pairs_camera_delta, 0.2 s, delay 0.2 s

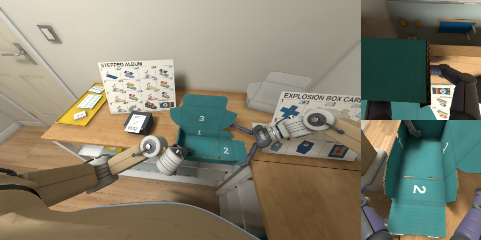R 247 113 563, -77 37 52, 6 -77 64, 126, tips 0 -101 127, 0 104 127. L -8 141 612, 10 5 99, -99 -1 10, 13, tips 0 16 127, 0 -13 128. Base. Head 12 50. Camera 574, 0 -64 -77

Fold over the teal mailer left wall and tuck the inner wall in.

R: position x=+26 y=+30 z=-43 rotation rx=-0.1 ry=+0.0 rz=-0.1 thumb thumb_x=+0 thumb_y=-1 thumb_z=+0 index index_x=+0 index_y=+0 index_z=+1 | L: position x=-3 y=-1 z=-1 rotation rx=+0.0 ry=+1.5 rz=-1.2 grip=-13 thumb thumb_x=+0 thumb_y=-6 thumb_z=-1 index index_x=+0 index_y=+8 index_z=-2 | base forward=+0 left=+0 turn_left=+0.0
